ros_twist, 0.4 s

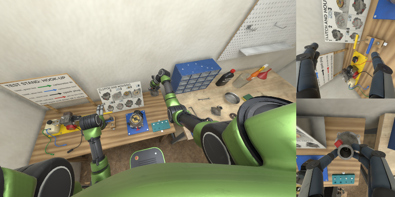R 676 -196 1044, 20 -4 -98, 13 -99 6, 27, tips 0 -23 145, 12 22 146, -12 20 146. L 447 247 1147, 76 5 -64, -64 -4 -76, 126, tips 0 75 145, 12 -74 147, -12 -74 147. Base. Head -12 58. Camera 102 -14 1833, 52 -11 -85, -21 -98 0

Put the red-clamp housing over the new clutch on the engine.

right_twist: {linear: {x: -0.006, y: 0.006, z: 0.058}, angular: {x: -0.12, y: -0.28, z: 0.48}}
right_gripper: {position: 0.012}
right_thumb: {thumb_x: 0.000, thumb_y: 0.000, thumb_z: 0.000}
right_index: {index_x: 0.000, index_y: 0.000, index_z: 0.000}
right_middle: {middle_x: 0.000, middle_y: 0.000, middle_z: 0.000}
left_twist: {linear: {x: 0.000, y: 0.000, z: 0.000}, angular: {x: 0.00, y: 0.00, z: 0.00}}
left_gripper: {position: 0.126}
left_thumb: {thumb_x: 0.000, thumb_y: 0.000, thumb_z: 0.000}
left_index: {index_x: 0.000, index_y: 0.000, index_z: 0.000}
left_middle: {middle_x: 0.000, middle_y: 0.000, middle_z: 0.000}
cmd_vel: {linear: {x: 0.000, y: 0.000}, angular: {z: 0.000}}
head: {pan: 0.00, tilt: 0.00}
